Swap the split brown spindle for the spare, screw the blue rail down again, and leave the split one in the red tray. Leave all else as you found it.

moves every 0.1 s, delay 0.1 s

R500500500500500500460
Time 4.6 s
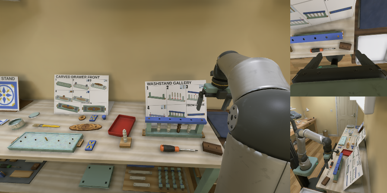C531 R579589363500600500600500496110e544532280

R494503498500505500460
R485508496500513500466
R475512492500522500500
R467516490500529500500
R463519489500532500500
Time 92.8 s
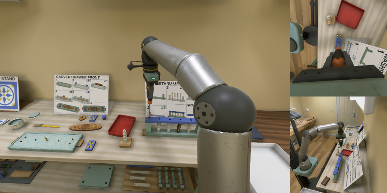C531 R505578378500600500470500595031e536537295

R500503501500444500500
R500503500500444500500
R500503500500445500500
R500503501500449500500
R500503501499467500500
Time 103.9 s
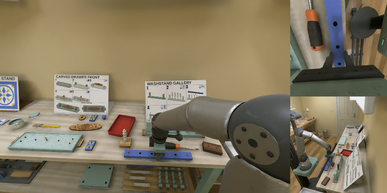C531 R515646340500600500495500400033e539530273

hold
hold
hold
hold
R501489500
R502477502500500500495
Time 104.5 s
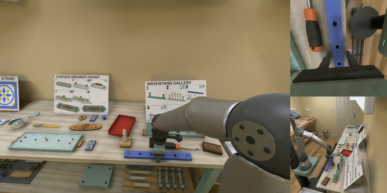C531 R515647340500600500495500400050e540530275

R506465506
R512458512
R520459519
R527464525
R530468528
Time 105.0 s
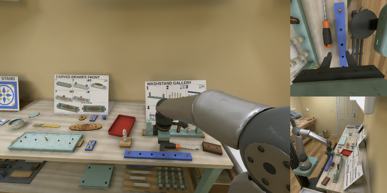C531 R521628345500600501495501400045e537528266

R531469529
R532474532e517504520
R533481534
R533489537
R531498538
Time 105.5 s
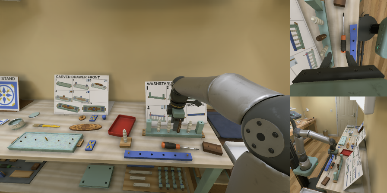C531 R538613362500600500495500400045e545530275

R526510531
R517520521
R507526510
R503528503
R500523500
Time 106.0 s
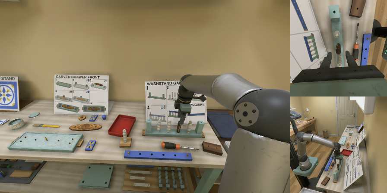C531 R550619376500600500495500400045e553536289

R500517500
R500509500
hold
hold
R500500500500500500460
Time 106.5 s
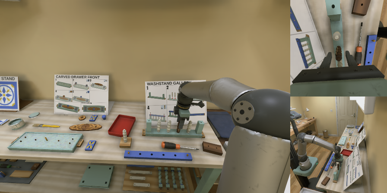C531 R550627376500600500495500400045e554537291

R500500500500500500460
R500501500500500500472
hold
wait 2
R500493500
R500483500
